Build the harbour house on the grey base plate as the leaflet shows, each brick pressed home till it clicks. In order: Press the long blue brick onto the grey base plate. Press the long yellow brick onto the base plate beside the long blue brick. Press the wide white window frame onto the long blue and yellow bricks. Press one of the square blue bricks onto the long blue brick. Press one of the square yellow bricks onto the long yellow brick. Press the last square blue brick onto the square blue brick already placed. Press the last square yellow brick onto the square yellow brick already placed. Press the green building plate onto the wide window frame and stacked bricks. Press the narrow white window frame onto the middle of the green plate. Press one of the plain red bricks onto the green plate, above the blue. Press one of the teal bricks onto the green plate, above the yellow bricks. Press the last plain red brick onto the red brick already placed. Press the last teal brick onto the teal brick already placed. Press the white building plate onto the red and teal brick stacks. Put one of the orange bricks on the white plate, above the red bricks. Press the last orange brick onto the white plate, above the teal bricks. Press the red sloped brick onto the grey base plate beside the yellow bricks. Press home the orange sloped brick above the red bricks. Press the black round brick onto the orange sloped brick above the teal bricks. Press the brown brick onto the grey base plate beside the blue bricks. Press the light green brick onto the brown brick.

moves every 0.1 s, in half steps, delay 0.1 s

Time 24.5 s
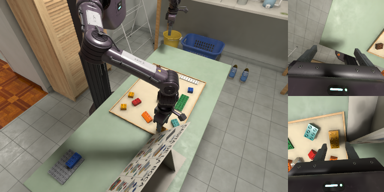C548 R525686369500600500442500418054e459582381 L550658557500600500478500403110e518543608

hold
hold
hold
hold
hold
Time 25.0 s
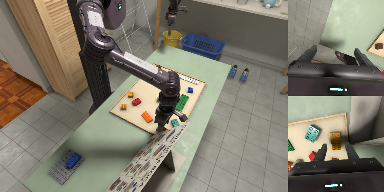C548 R525687369500600500442500419054e461583381 L550658557500600500478500403110e518543608

R500510502500498500500
R498522502
R498528502
R500528502
R498520502
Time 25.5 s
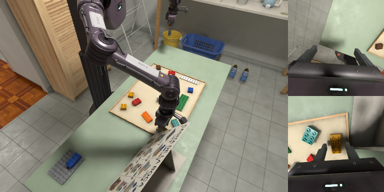C548 R526693369500600500443500418054e462585382 L550658557500600500478500403110e518543608

R498510500
R498504500
R498502502
hold
hold
